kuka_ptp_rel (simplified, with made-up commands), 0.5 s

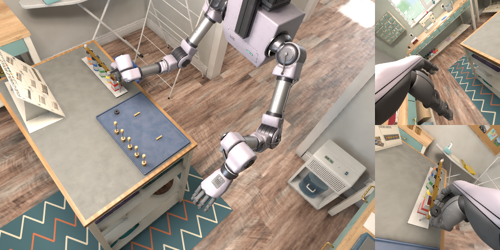R joints 29 4 71 -34 -101 89, 538 -410 134, 0 1 -100, -12 -99 -1, 31, tips 15 24 124, 23 70 125, 5 70 125, -12 43 56, -28 40 51. L joints 32 28 98 28 -92 4, 592 425 293, 0 0 -100, -100 0 0, 96, tips 15 12 123, 26 -105 124, 5 -106 125, -16 -106 122, -40 -102 103. Torso joints 784. Base. Camera 958 645 1292, -40 -42 -82, -80 59 9

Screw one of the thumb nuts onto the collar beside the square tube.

R: PTP_REL {A1 -14.54, A2 9.52, A3 22.72, A4 25.96, A5 21.39, A6 -49.91}
R: GRIP(34.2)
R: SET_thumb({thumb_x 0.0, thumb_y -1.1, thumb_z 0.0})
R: SET_index({index_x 0.2, index_y 0.2, index_z 0.0})
R: SET_middle({middle_x 0.0, middle_y 1.3, middle_z 0.0})
R: SET_ring({ring_x 0.1, ring_y -2.5, ring_z 9.4})
R: SET_little({little_x 0.2, little_y -2.5, little_z 8.1})
L: PTP_REL {A1 0.04, A2 -0.05, A3 -0.04, A4 -0.04, A5 0.01, A6 -0.02}
